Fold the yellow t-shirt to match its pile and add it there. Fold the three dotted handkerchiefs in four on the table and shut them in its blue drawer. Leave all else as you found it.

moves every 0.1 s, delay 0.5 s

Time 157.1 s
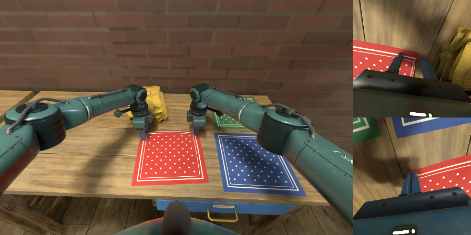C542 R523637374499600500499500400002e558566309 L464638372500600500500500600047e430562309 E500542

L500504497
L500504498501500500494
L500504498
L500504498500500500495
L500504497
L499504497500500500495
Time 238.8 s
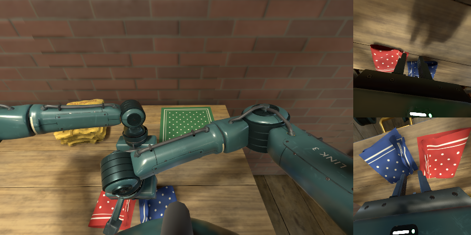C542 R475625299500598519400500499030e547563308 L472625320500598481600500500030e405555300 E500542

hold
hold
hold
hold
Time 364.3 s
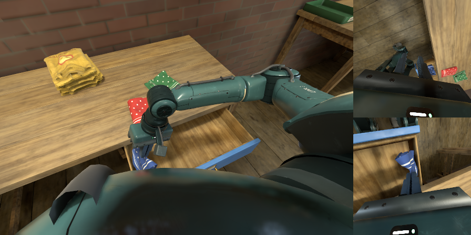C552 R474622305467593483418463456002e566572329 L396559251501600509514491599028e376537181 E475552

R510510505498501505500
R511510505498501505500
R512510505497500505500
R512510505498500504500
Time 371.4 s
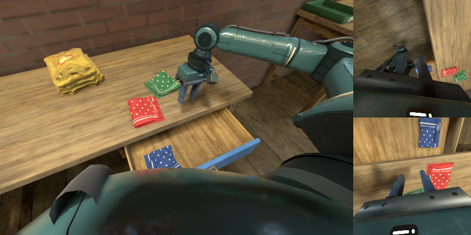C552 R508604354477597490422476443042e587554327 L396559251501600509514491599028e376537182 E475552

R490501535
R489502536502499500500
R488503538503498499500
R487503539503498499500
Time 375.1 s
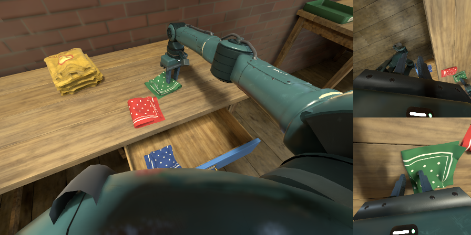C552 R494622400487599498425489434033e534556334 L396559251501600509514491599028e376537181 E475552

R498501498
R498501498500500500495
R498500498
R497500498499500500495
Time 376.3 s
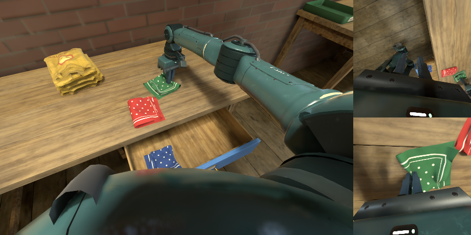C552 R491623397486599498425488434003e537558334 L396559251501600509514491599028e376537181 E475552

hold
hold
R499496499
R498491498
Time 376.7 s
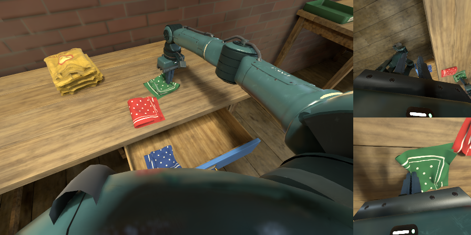C552 R491622396486599497426488434002e537558334 L396559251501600509514491599028e376537181 E475552

R498487498
R499487498e507492503
R499487498
R499486497
R499486497
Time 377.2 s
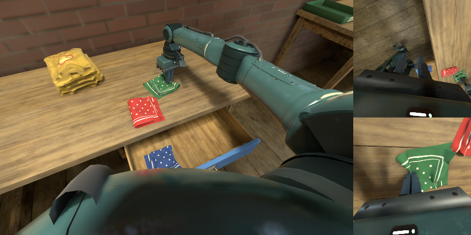C552 R490621396486599498426488434002e538557335 L396559251501600509514491599028e376537181 E475552

R499485497
R499484497
R500484497
R500483496499501500500
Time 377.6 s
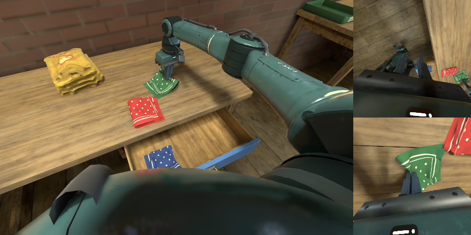C552 R490614395486599498425488434002e542554336 L396559251501600509514491599028e376537181 E475552

R500482495498501500500
R502481493498501501500
R502480492498502501500
R503480491498502500500
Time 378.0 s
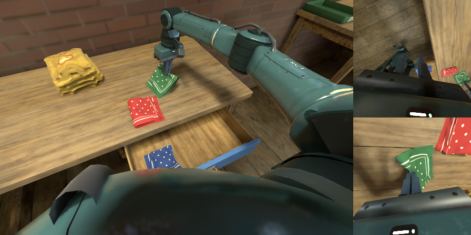C552 R489607393486599497425488435002e545552337 L396559251501600509514491599028e376537181 E475552

R503479490498501500500e510489502
R503477490498501501500
R504478490498502501500
R502487493
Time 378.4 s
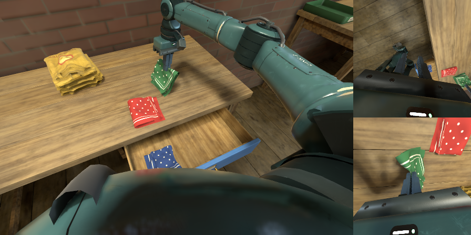C552 R490598390485599495424485437002e548549337 L396559251501600509514491599028e376537181 E475552

R500496498499500500500
hold
hold
hold
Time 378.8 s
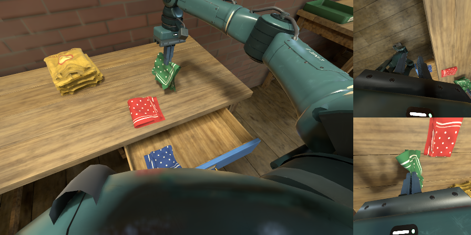C552 R492589386484598493423483439002e554545338 L396559251501600509514491599028e376537182 E475552

hold
hold
hold
hold
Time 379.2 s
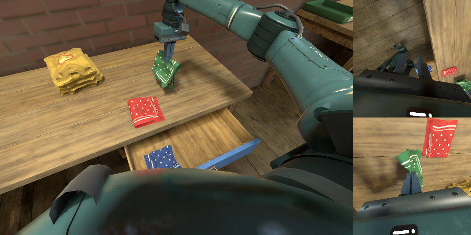C552 R492588386484598492423483439002e554544338 L396559251501600509514491599028e376537182 E475552

hold
R501500498
R505499489499501500500
R509498479
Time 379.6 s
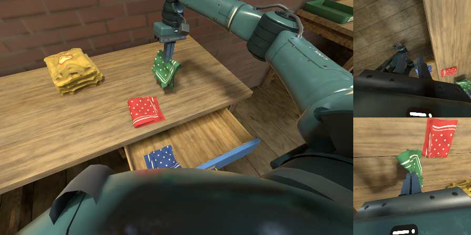C552 R492588386484598492423483439002e554544338 L396559251501600509514491599028e376537182 E475552

R511497474499502501500
R511497474
R510498475498501500500
R510499475497501500500
R510499475498502501500
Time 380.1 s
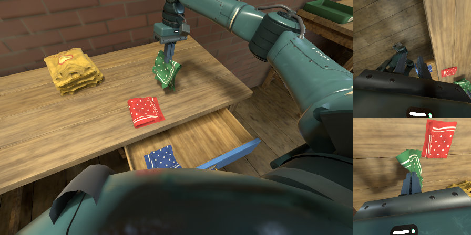C552 R494588381484598492422482440002e559545337 L396559251501600509514491599028e376537181 E475552

R509500475e521499494
R508499475498501500500
R508499476498501500500
R509500476498502501500
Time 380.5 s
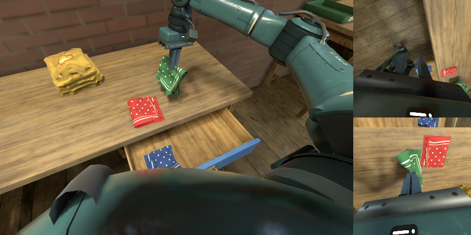C552 R498587371483598491421481441002e570547335 L396559251501600509514491599028e376537181 E475552

R509500476
R508501475498502501500
R508501474498502502500
R508502473498502502500
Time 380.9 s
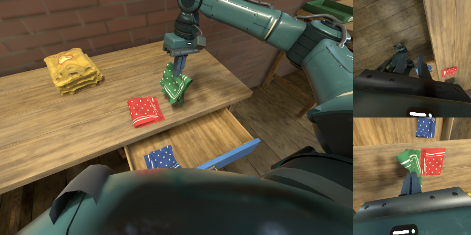C552 R502587358482598489420479444002e579547332 L396559251501600509514491599028e376537182 E475552

R508503472498502502500
R508504473498502502500
R507504473498502503500
R506505475498502503500
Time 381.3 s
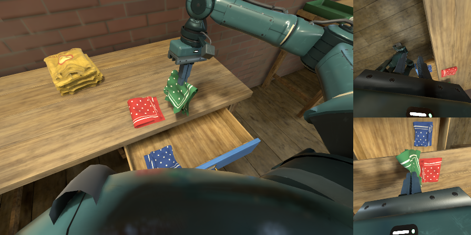C552 R506587349480597488419476446002e587548329 L396559251501600509514491599028e376537181 E475552

R505506478499503502500
R503506483499503502500
R501507487498502503500
R499508491498501503500
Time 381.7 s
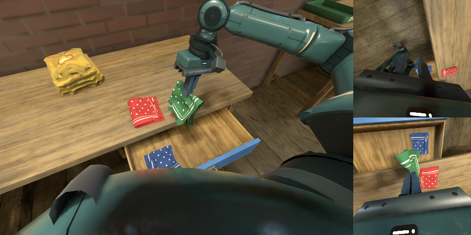C552 R509589336476596486418472450002e595549324 L396559251501600509514491599028e376537181 E475552

R498509493498501503500
R498512495498501503500
R498514496498501503500
R498516496499500503500
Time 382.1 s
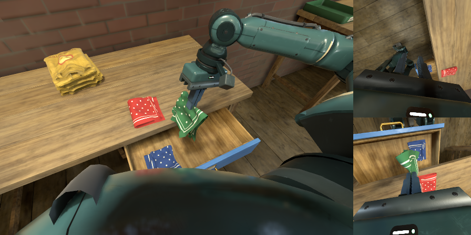C552 R511592327471595485418468454002e600549320 L396559251501600509514491599028e376537182 E475552

R498517495499500503500e505501496
R498519495498501503500
R498520497498501503500
R498522497499501503500
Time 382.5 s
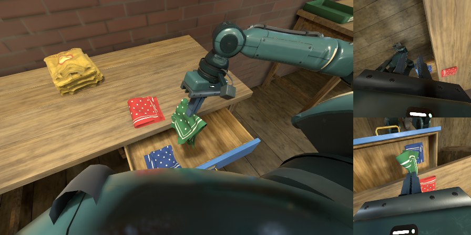C552 R510596324468593483418463456002e602551318 L396559251501600509514491599028e376537182 E475552

R498523497499501503500
R497524498498501503500
R497524498498501503500
R499515499
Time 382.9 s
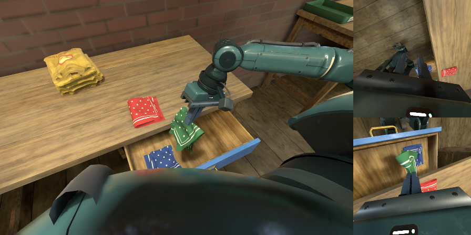C552 R509605322463591480420458457002e603552317 L396559251501600509514491599028e376537182 E475552

hold
R500500500
hold
hold
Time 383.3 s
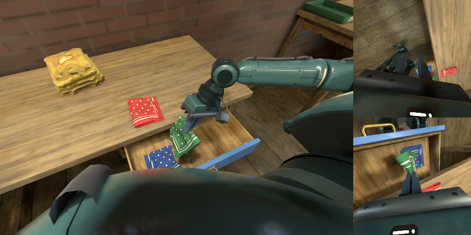C552 R508616321458588479421453459002e603556315 L396559251501600509514491599028e376537181 E475552

hold
hold
R499505500
R498510500
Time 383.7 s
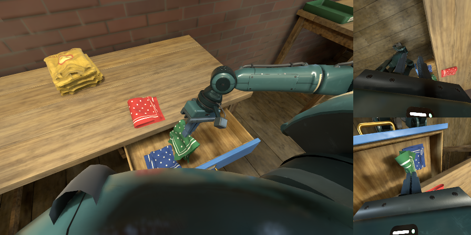C552 R508617321458588479422453460002e603556315 L396559251501600509514491599028e376537182 E475552

R498512500
R499512500
R500511501
R500510501
R500509500
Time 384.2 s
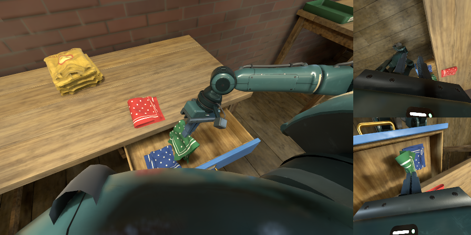C552 R508618321458588479422453460002e603557316 L396559251501600509514491599028e376537182 E475552

R500509500
R502508501500500501500
R505507502499500502500
R509506504499500502500
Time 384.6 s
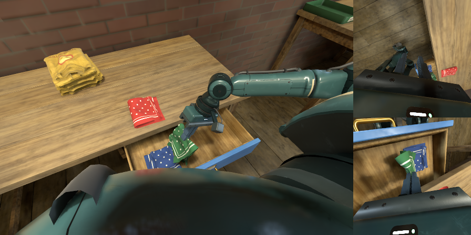C552 R507624322458588479421453460002e602559316 L396559251501600509514491599028e376537182 E475552

R512506506499500502500
R513506506499500502500
R512507505499500502500
R512508506499501502500
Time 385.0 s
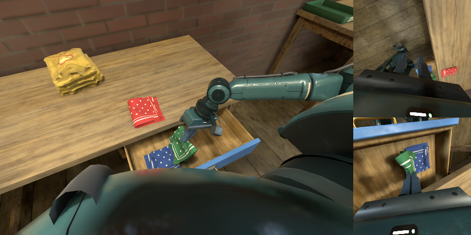C552 R508627322457588479422452460002e602560315 L396559251501600509514491599028e376537181 E475552

R512509506499501502500
R511510505499501502500
R511510505499501502500
R511511504499500502500
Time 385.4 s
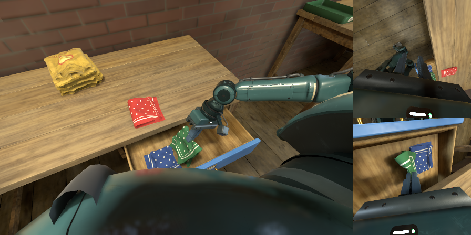C552 R513630324455586477424449460002e605559312 L396559251501600509514491599028e376537181 E475552

R509511504499500502500
R508511504499501501500
R508511503499501501500
R507512503
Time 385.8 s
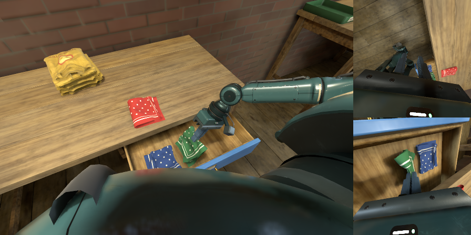C552 R519635327451584477425446462002e607559310 L396559251501600509514491599028e376537181 E475552

R506512503
R505511502500500501500
R504510501
R503509502
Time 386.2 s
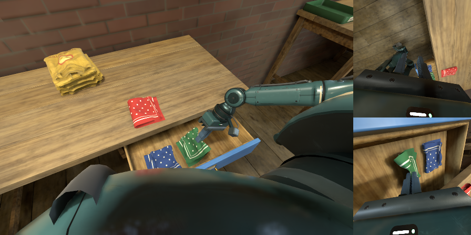C552 R523640329449583476426444464002e608559309 L396559251501600509514491599028e376537181 E475552

R502508501
R502507501
R502507500
R501506500
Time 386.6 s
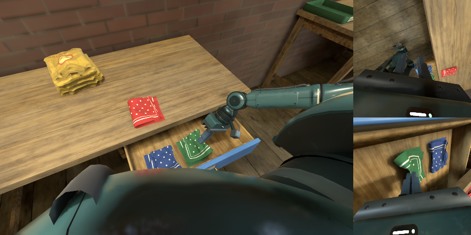C552 R525645330448582476426443464002e608561309 L396559251501600509514491599028e376537181 E475552

R501505501
R500503501
Re498498503
hold
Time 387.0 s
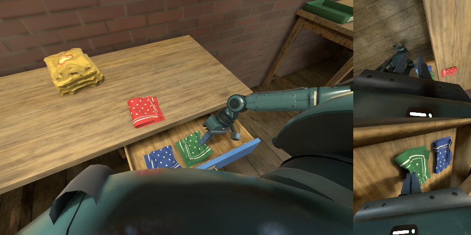C552 R526648331448582476426443464002e607563309 L396559251501600509514491599028e376537182 E475552

hold
hold
hold
hold
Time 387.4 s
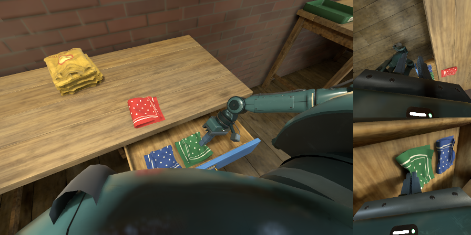C552 R526650331448582476426443464002e606563309 L396559251501600509514491599028e376537181 E475552

R501499500499500500510
R502498500499500500515
R502498501
R501499501500500500511
hold
R501499501
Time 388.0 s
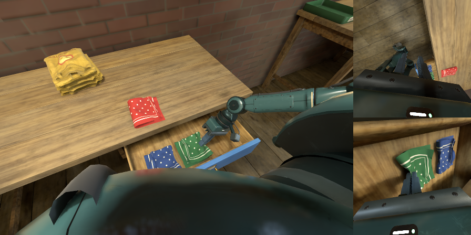C552 R526650331448582475426443464002e606563310 L396559251501600509514491599028e376537181 E475552

hold
hold
R503499501
R506497503500500500503
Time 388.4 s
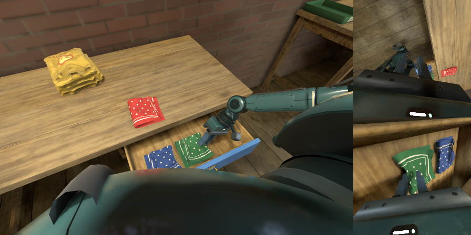C552 R527649331448582475426443464026e607562309 L396559251501600509514491599028e376537181 E475552

R510495505
R512493506
R511492505
R508490503
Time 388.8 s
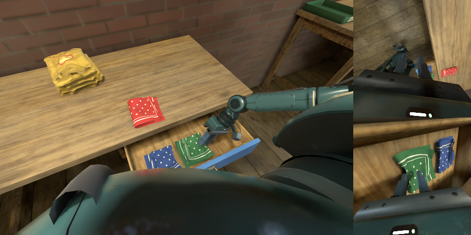C552 R527649331448582475426443464026e607562309 L396559251501600509514491599028e376537181 E475552

R504486502502500497500
R501483501504500494504
R499478500504500492500
R497474500503500492500
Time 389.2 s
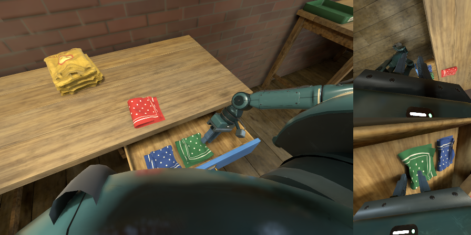C552 R532646334448582475426443464029e609559308 L396559251501600509514491599028e376537181 E475552

R497472501503501492500
R497471501504501493500
R496472500504501493500
R496476500503500493503
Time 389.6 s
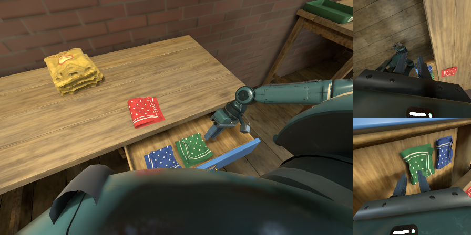C552 R533638334455587479422450462033e611555307 L396559251501600509514491599028e376537181 E475552

R498487500502500495500
R499496500
hold
hold
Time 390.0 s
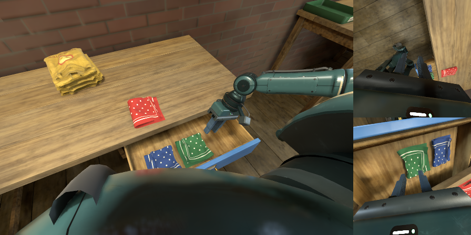C552 R531625334465592485416462461033e612551307 L396559251501600509514491599028e376537182 E475552

hold
hold
R494491500501500498500
R486481500502500495503
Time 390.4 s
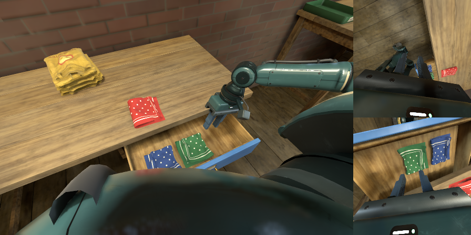C552 R531622334469594486415466460036e612550307 L396559251501600509514491599028e376537181 E475552

R478477501502500494500
R472478501503500494500
R468479501503500494500e473506526
R464480501503500495500
R463483502503500495500
